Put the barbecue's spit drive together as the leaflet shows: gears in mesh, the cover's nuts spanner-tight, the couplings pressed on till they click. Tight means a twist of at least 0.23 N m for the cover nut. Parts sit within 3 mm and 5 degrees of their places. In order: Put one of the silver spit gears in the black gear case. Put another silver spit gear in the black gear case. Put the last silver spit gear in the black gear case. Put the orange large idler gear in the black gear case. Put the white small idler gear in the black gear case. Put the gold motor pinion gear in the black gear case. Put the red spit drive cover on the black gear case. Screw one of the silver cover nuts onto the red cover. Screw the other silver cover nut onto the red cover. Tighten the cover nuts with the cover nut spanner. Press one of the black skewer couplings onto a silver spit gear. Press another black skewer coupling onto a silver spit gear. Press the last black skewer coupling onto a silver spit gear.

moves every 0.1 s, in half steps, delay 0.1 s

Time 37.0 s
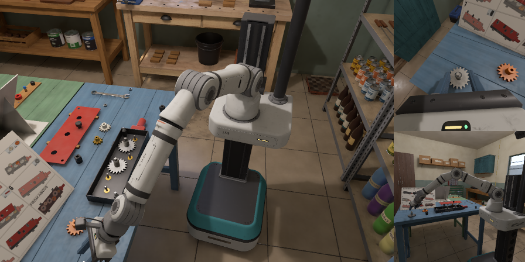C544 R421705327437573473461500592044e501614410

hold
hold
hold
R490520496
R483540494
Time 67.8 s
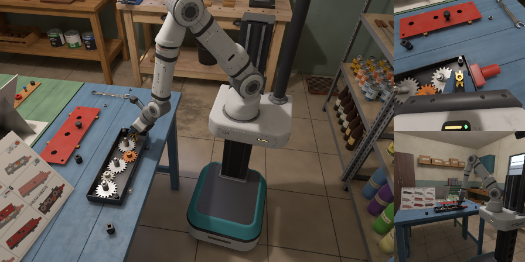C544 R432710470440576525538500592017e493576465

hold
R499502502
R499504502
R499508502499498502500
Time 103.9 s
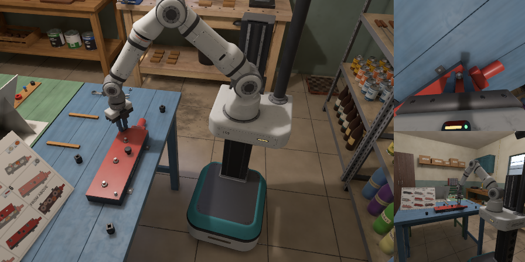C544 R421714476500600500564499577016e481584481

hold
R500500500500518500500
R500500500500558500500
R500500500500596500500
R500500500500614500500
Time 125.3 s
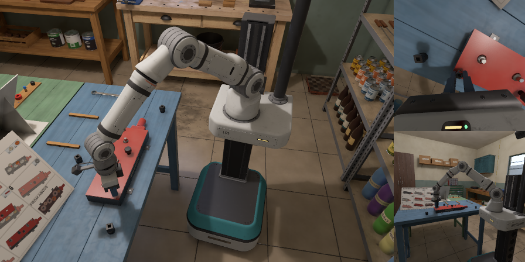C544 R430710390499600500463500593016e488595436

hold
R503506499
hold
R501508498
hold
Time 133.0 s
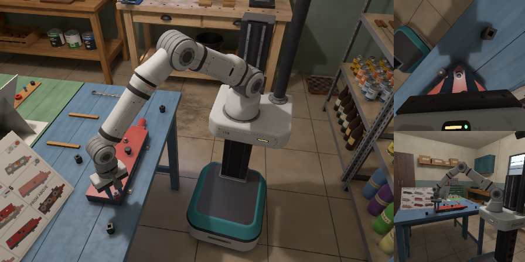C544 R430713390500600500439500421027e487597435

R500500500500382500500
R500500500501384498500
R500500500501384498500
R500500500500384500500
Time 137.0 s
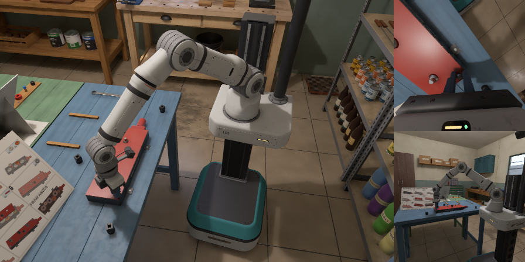C544 R431714390501600501554500416016e487597435

R497500498501618503500
R497500498499618502500
R497500498501616503500
R496500500501616503500
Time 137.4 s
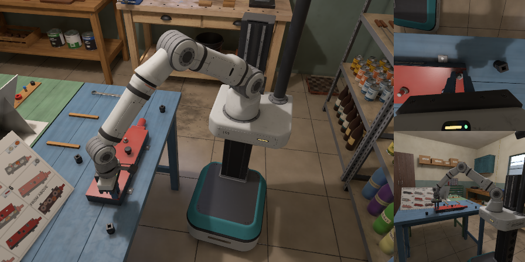C544 R431714390500600500477500403016e487597435

R496500500501618503500
R496500500499618502500
R497500501500618500500
R497500501502618501500
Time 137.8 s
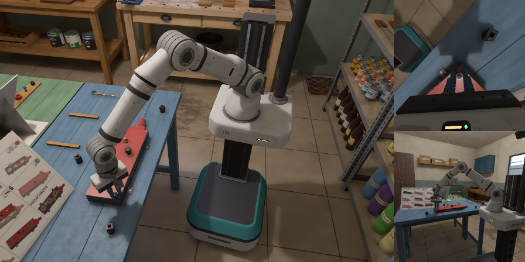C544 R430714390501600500414501449016e487597435

R497500501502618501500
R497500501502618501500
R497500501501618503500
R499500502502614501500
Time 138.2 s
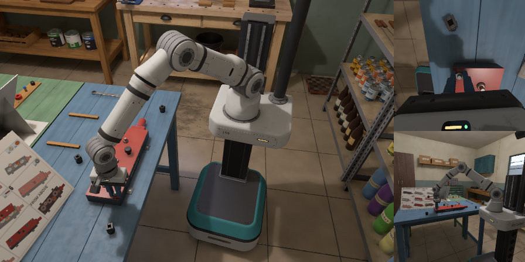C544 R430714390501600500404500528016e487598435

R499500502502580501500
hold
R500500500500508500500
hold
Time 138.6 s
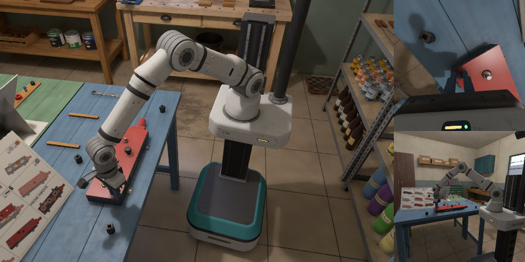C544 R430714390500600500420500559016e487598435

hold
R500500500500500500511
hold
hold
hold
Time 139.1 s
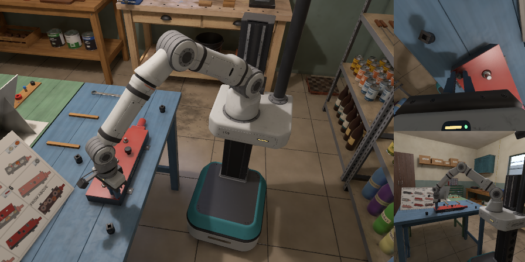C544 R430714390500600500420500560025e487598435

R500498500500482500500
R500498500500442500500
R500500500500404500500
R500500500500386500500
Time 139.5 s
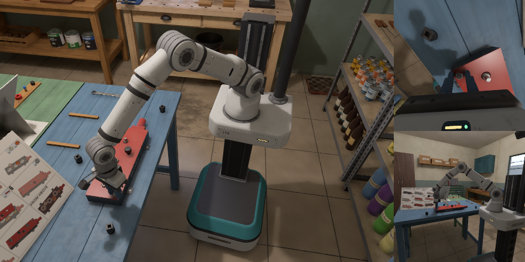C544 R430714390500600500408500538027e487598435

R500500500500384500500
R500498500498384499500
R499500502498384499500
R499500502498384499500
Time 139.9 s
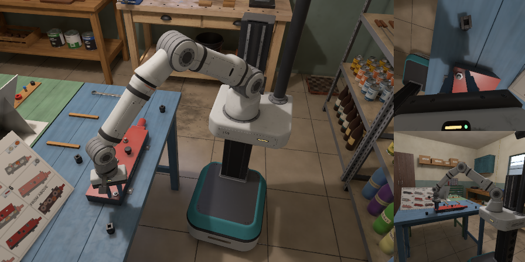C544 R430714389500600500408500460027e487598435

R500500500500384500500
R502500501500384500500
R500500500500384500500
R500498500500384500500
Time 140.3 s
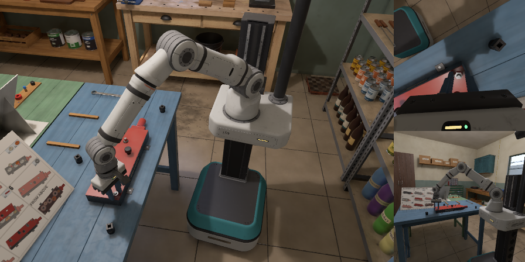C544 R430714390500600500465500406027e487597435

R500498500500384500500
R502500501500384500500
R500500500501384498500
R500500500501384498500
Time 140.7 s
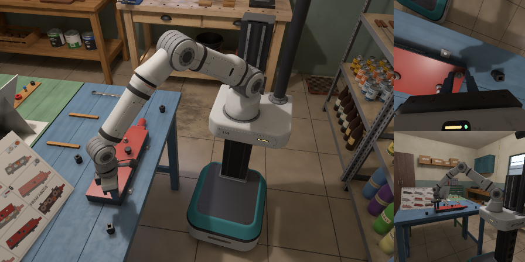C544 R430714390500600500543500410027e487597435

R500500500498382499500
R502500501498384499500
R499498502500384500500
R500500500500384500500
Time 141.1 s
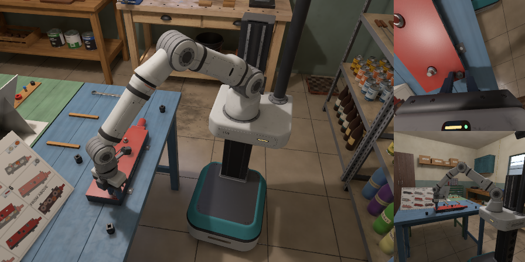C544 R430714390500600500595500469027e487597435

R500500500500384500500
R500500500500384500500
R500498500500384500500
R500500500500384500500
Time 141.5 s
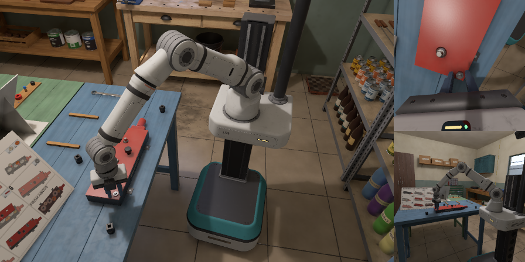C544 R430714390500600500588500547027e487597435

R500500500498384499500
R500500500498382499500
R500498500500400500500
R500498500500442500500
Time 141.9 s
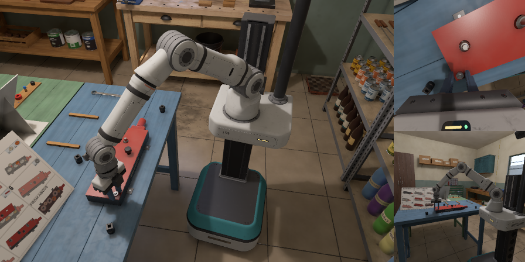C544 R430714390500600500527500596027e487598435

R500500500500480500500
hold
hold
R502498501500500500481
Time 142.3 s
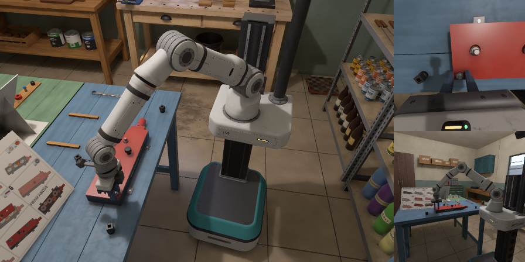C544 R430714390500600500511500599027e487598435

hold
hold
hold
R498500499500504500500
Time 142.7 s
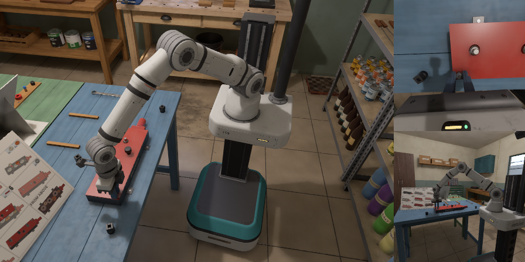C544 R430714390500600500511500599016e487597435

R498500499500536500500
R498500499500578500500
R498500499500608500500
R498500499502618501500
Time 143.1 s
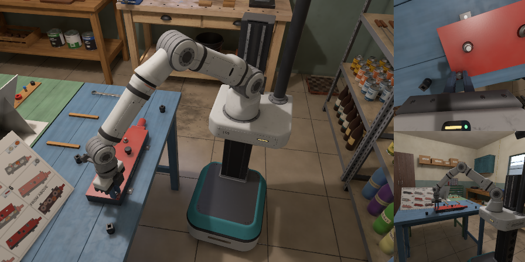C544 R430714390500600500552500585016e487597435

R498500499502618501500
R498500499502618501500
R499500497499618502500
R499500497501618503500
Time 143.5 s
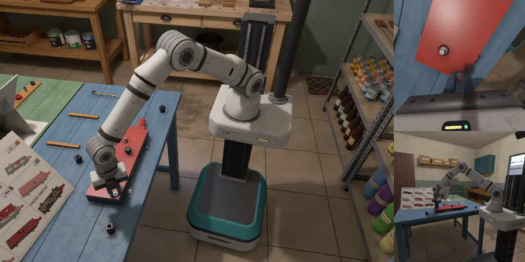C544 R430714390500600500598499521016e487597435

R498500499501618503500
R498500499500618500500
R498500499499618502500
R497500498499616502500
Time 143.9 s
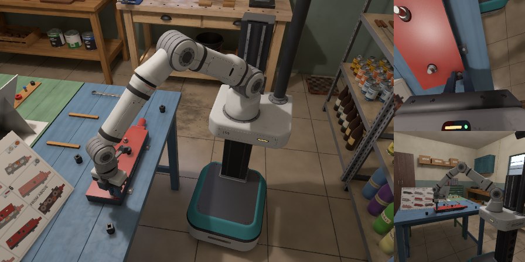C544 R430714390500600500583500444016e487597435

R497500498501616503500
R497500498502618501500
R497500498502618501500
R497500498499618502500
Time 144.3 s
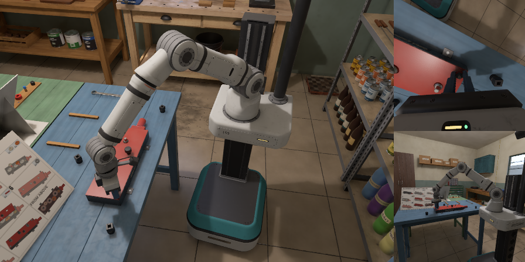C544 R430714390501600501517500401016e487598435

R497500498501618503500
R497500498501618503500
R498500499501616503500
R498500499501616503500
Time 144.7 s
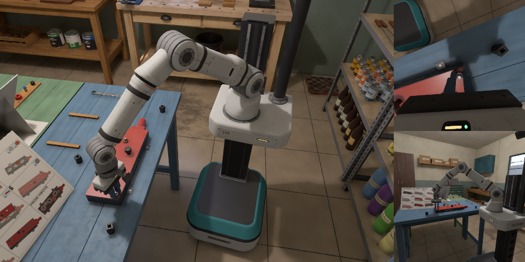C544 R430714390500600500441500420016e487598435

R498500499502618501500
R498500499500618500500
R498500499500616500500
R498500499499616502500
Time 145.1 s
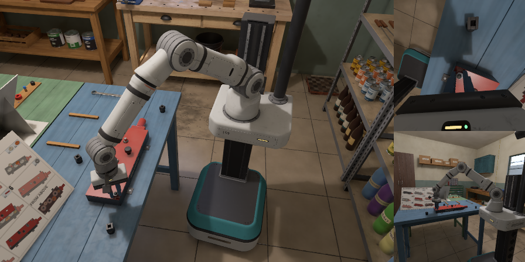C544 R430714390500600500401501488016e487598435

R498500499501616503500
R498500499502614501500
R498500499500580500500
R498500499500538500500
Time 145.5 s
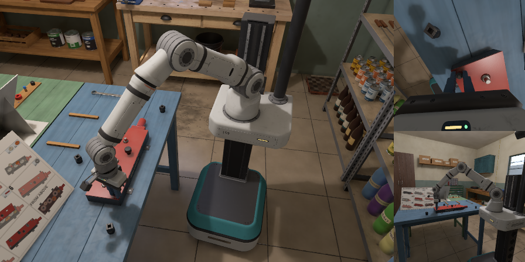C544 R430714390500600500418500557016e487598435

hold
hold
R498500499500498500511
hold
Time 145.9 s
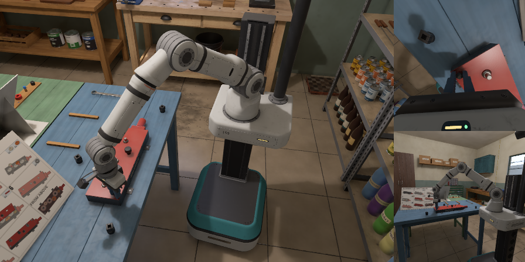C544 R430714390500600500420500560018e487598435

hold
hold
R502500501500496500500
R502500501500464500500
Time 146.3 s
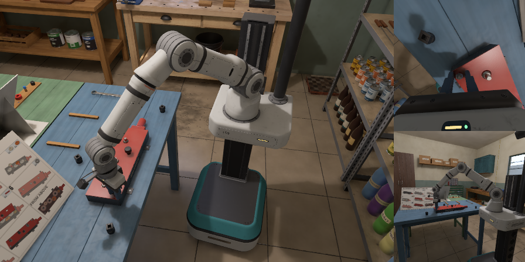C544 R430714390500600500419500559027e487598435

R500500500500424500500
R500498500500396500500
R500498500498388499500
R500500500498386499500
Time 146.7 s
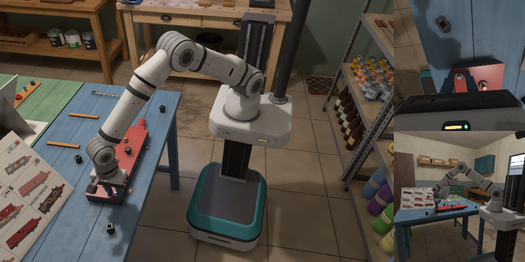C544 R430714389500600501400500501027e487598435

R499500502498386499500
R499500502500386500500
R500498500500386500500
R502500501500386500500
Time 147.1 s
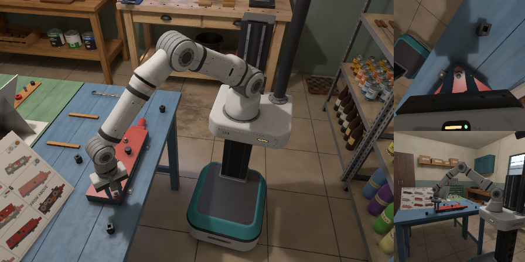C544 R430714390500600500429500430027e487598435

R500500500498386499500
R500500500498388499500
R500500500500388500500
R502500501500386500500
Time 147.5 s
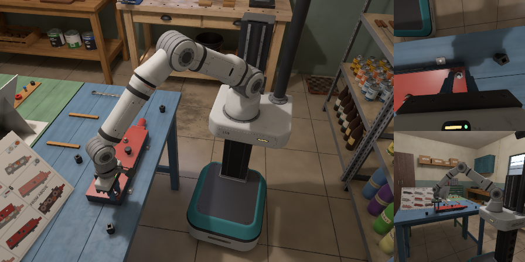C544 R430714390500600500499500400027e487598435

R500498500500386500500
R500498500500386500500
R500500500500390500500
R500500500500422500500
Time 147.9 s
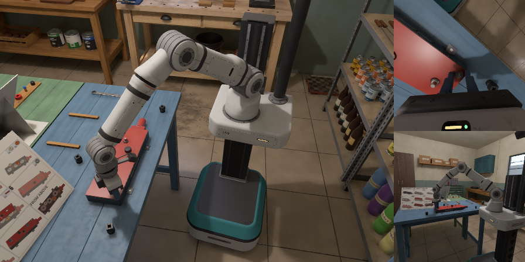C544 R430714390500600500570500429027e487597435

R499500502500464500500
hold
hold
hold
R500500500500500500482
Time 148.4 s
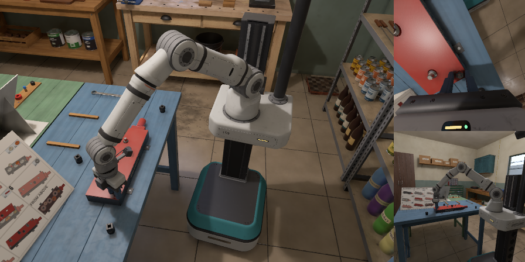C544 R430714390500600500580500441027e487597435

hold
hold
hold
hold
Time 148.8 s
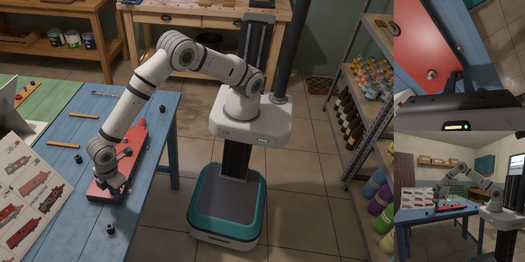C544 R430714390500600500581500441016e487598435

hold
R500500500500516500500
R500500500500554500500
R500500500500588500500
R500500500500604500500
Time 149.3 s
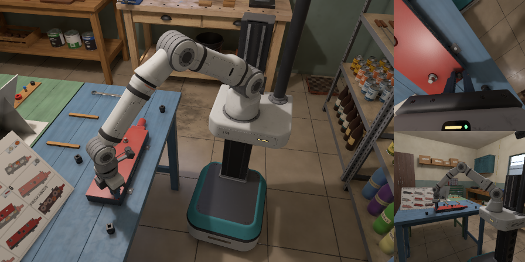C544 R430714390500600500558500418016e487598435

R500500500500606500500
R500500500500606500500
R500500500500606500500
R500500500500606500500
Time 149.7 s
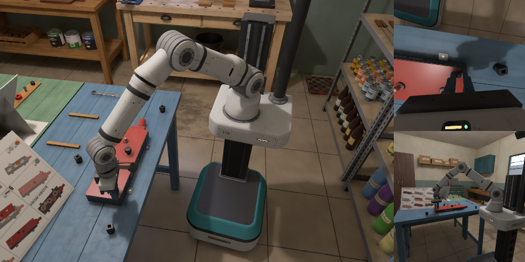C544 R430714390500600500488500401016e487598435

R501500498500606500500
R501500498502606501500
R499500497500608500500
R499500497500608500500
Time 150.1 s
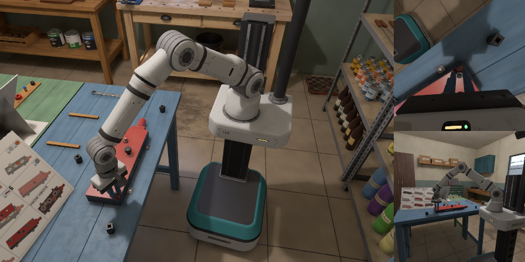C544 R430714390500600501424500435016e487598435

R499500497500606500500
R499500497500606500500
R499500497499592502500
R499500497499554502500
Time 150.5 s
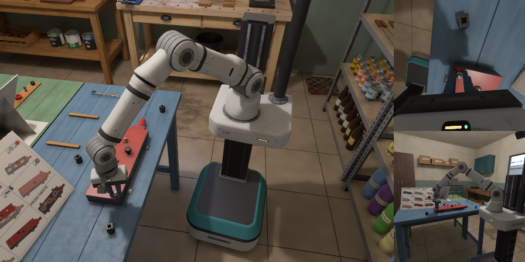C544 R430714390500600500400500500016e487598435

hold
R498500496500502500500
hold
hold
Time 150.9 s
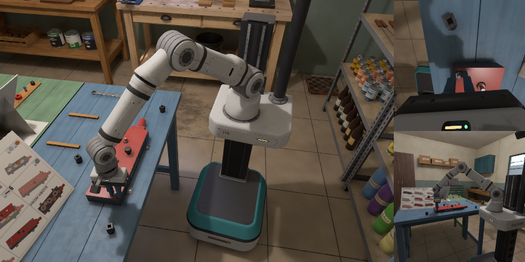C544 R430714390501600501400500508016e487598435

R498500496499504502500
R498500496499510502500
R498500496499514502500
R498500496499514502500
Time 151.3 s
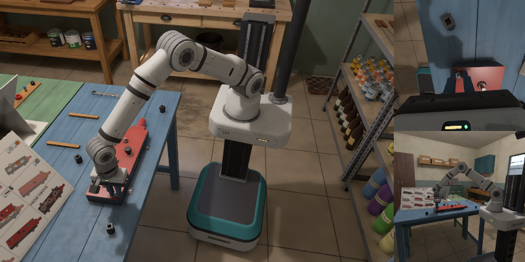C544 R430714390500600501401500514016e487598435

R498500496499510502500
R500500500500498500500
hold
hold
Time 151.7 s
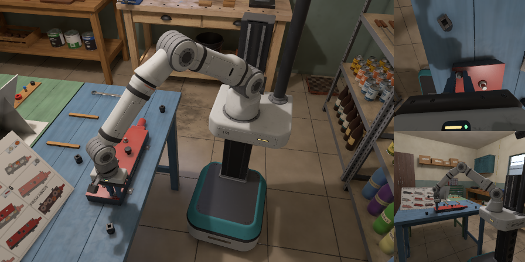C544 R430714390500600501401500516016e487598435

hold
hold
R500500500500498500510
R500500500500500500509
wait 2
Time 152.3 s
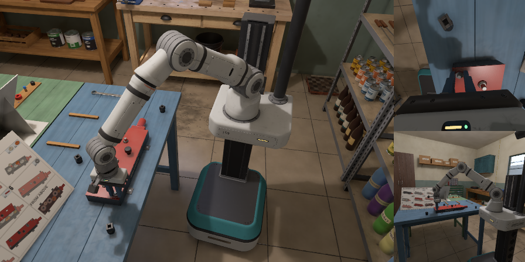C544 R430714390500600501401500516025e487598435

R500496500
R499476502500498500500
R498456511500496500511
R492448540500490500500
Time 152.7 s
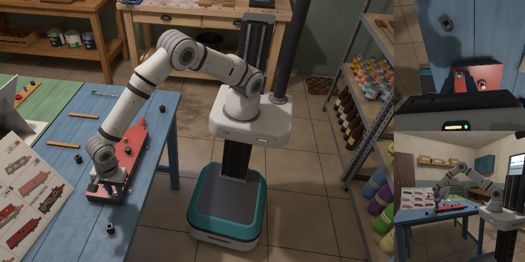C544 R430710391500600501401500515025e488595437

R485458569500482500500
R479476593500476500500
R476492605500472500500
R475500610500470500500
